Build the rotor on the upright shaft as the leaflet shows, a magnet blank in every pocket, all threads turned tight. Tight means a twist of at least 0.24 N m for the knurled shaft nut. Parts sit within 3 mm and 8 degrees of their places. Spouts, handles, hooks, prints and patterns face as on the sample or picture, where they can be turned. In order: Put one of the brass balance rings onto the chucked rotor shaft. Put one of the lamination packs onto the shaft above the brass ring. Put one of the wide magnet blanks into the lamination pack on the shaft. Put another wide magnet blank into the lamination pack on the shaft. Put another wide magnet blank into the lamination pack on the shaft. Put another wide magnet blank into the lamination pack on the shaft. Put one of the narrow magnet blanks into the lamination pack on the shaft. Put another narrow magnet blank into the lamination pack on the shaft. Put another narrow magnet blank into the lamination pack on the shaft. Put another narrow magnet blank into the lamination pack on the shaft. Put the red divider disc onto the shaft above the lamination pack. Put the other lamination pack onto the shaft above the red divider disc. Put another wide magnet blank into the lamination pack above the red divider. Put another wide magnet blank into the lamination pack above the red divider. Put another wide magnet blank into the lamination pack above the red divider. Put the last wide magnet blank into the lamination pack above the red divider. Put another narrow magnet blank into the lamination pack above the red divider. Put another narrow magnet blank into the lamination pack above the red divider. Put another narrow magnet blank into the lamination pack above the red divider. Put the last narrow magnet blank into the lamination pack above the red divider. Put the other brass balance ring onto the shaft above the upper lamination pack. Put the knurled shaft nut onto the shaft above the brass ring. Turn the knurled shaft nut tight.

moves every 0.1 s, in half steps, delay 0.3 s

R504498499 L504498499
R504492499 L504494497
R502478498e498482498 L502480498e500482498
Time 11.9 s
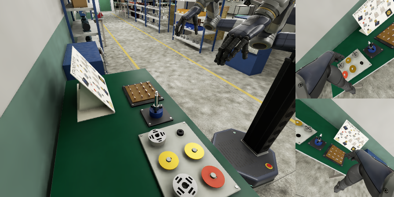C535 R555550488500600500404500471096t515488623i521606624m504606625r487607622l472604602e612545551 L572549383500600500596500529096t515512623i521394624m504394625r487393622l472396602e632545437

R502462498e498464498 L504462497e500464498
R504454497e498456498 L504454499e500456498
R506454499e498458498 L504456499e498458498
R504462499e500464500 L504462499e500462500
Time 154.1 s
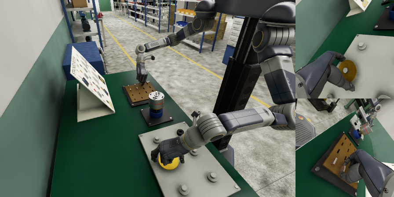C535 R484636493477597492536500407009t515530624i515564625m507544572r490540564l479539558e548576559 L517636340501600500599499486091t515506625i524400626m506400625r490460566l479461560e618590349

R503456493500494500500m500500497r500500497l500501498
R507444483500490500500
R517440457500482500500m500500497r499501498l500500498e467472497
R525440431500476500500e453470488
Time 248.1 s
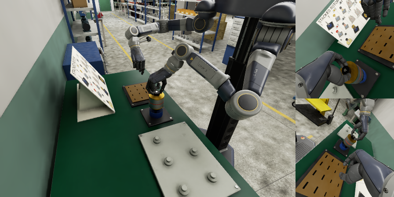C535 R485603472500600500535500406014t515527624i515567625m506543574r490540566l479539559e524551551 L508604414501600500599499486024t518472624i523434624m505433624r491460561l479461555e581582355

L498500498502606502500t496484496i499506499m500507498
L498498498500608500500t496485496r500499499l500499499
L498500498500610500500t497479494i499509498m500510497
L498500500502612502500t498487497i500506499m500506498
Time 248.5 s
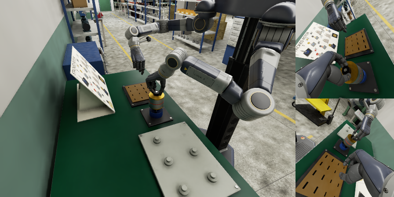C535 R485603472500600500535500406014t515527624i515567625m506543574r490540566l479539559e524551551 L508604414501600500561499421025t517473624i523434624m506433624r490460558l479460552e582576350

L498500500502612502500t500498500i500501500m500501500r500501500l500501500e417446559
L498498502502596500500t500502500i500499500m500499500
L500498502502554500500t500503500i499498500m500498500
L502500502502500500500t499504500i499497500m500497500
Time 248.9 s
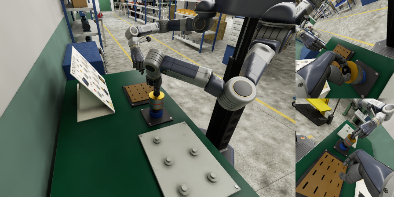C535 R485603472500600500535500406014t515527624i515567625m506543574r490540566l479539559e524551551 L508604413501600499495499400025t517473624i523433625m506432625r490459557l478459551e567569357

L504500499500444500500m500498500
L506498497498406500500e564538445
L504496497500392500500t499502500r500500503l501500502
L504498499502390500500t498501500i501499500m500499500r500500504l501501505e577540453
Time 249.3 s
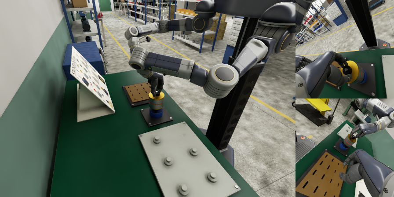C535 R485603472500600500535500406014t515527624i515567625m506543574r490540566l479539559e524551552 L507604414500600500446500416031t518476624i523431625m506430625r491460557l478460552e559563364

L502498502502390500500r500500507
L503498504500394500500m500499500r499499504e556538484
L502498502500398500500r499499503l500500502e540546508
L502498502500398500500r500500502l500500502
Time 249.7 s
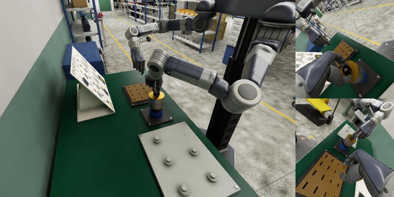C535 R485603472500600500535500406014t515527624i515567625m506543574r490540566l479539559e524551552 L507604413500600500521500402035t517479624i523428625m506429625r491460559l479460554e575572352

L502498500500396500500r500500502
L502500500500394500500l500500502
L502500500500394500500r500500501
L502500500498394498500t499497500i500502500m500502500e438500551
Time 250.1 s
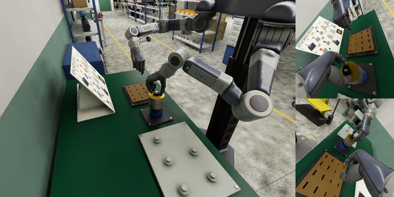C535 R485603472500600500535500406014t515527624i515567625m506543574r490540566l479539559e524550552 L507604414501600500578500437036t516479624i524428625m506428625r490460564l479461557e584581352

L500500500498390498500t499495500i500505500m500504500e423486560
L500500498498392498500t500495500m500504500
L502498500498426500500t501500500i500504500m500504500
Lt501491498i499502499m500502499r500500499l501500499
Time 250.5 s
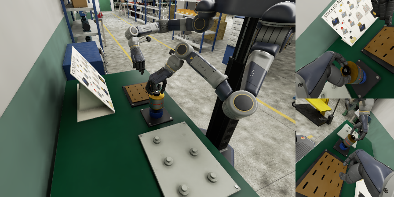C535 R485603472500600500535500406014t515527624i515567625m506543574r490540566l479539559e524551551 L507604414500600501598499520035t515478624i524428625m506428625r490460566l478461560e577584360

L504500497498530498500t502478493i499508497m500509496r500500497l501500498e512494476
L504500497498580498500t504466487i498514495m500515493l501500497
L503500495500606500500t504464485i498516495m500517493r500500497e564496424
L501500496500612500500t502464485r500500497l501500497
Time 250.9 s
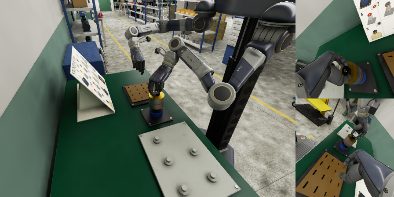C535 R485603472500600500535500406014t515527624i515567625m506543574r490540566l479539559e524551551 L507604414499600501574500567028t515475624i524433625m506431625r490460566l479461559e567583371

L501498496500612500500t501466485m499515494r500500497
L501498496500610500500t500469487i498514495m499514494r500500497l500500498
L499500496502606502500t499474491i499511497m499511496r500500497l500500498e521472466
L499500496502602502500t498479493i499509498m500509497l500499498
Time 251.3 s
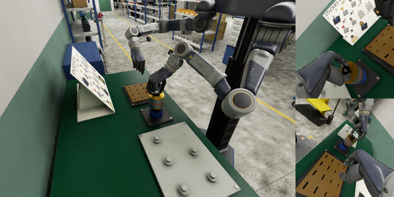C535 R485603472500600500535500406014t515527624i515567625m506543574r490540566l479539559e524551551 L507604414501600500600499504024t518473624i523434624m507433624r490460562l479461556e578582357

L499498496502604502500t497482495i499507499m500507498r500499498l500499498
L498500498500606502500t496486496i499505499m501505499
L498500498500608502500t496489497r500499499l500499499
L498500498502610500500t495489497r499499499
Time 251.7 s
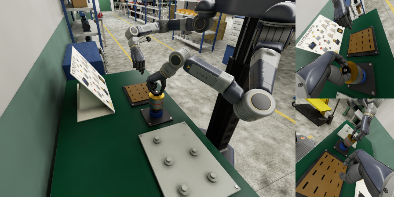C535 R485603472500600500535500406014t515527624i515567625m506543574r490540566l479539559e524550551 L508604414501600500580499440024t518473624i523434625m505433624r490460559l479461553e583577350

L498500500502612500500t498494498i500503499m500503499r500499499
L498500500502614500500t500499500i500501500m499501500r500501500l500501500e413444561
L498498502502592500500t501501500i500499500m499499500
L498496502502548500500t500502500i500497500m500497500
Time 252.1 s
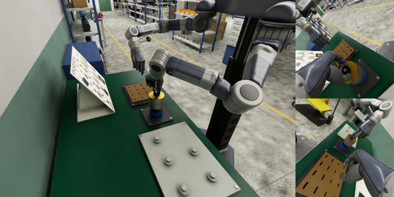C535 R485603472500600500535500406014t515527624i515567625m506543574r490540566l479539559e524550551 L508604413500600500504500400026t517473624i523433625m507432625r490459557l479459552e571571354

L502498502500516500500t499503500i500497500m500496500
L504498499i499497500m500498500
hold
L504498499500480502500t499502500i500499500r500500503l501500502
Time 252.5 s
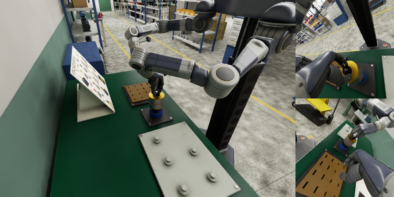C535 R485603472500600500535500406014t515527624i515567625m506543574r490540566l479539559e524551551 L507604414501600500445501416030t518476624i524431625m506430625r490460557l478460552e558562364

L502500500500436502500t498502500m500499500r500501504l501501505
L504500497500402500500i501499500r500499505e569542442
L504498497500390500500r500499504
L504498497500390500500r500499503l500500502
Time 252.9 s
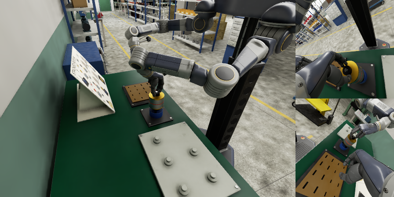C535 R485603472500600500535500406014t515527624i515567625m506543574r490540566l479539559e524551552 L507604414500600500448500414035t517478624i523428625m506428625r490460558l478460552e559563363

L504498499502392500500l500500502e569534466
L502498502502394500500r500500502e556536483
L503498504500396500500l500500502e539546506
L502498502500398500500
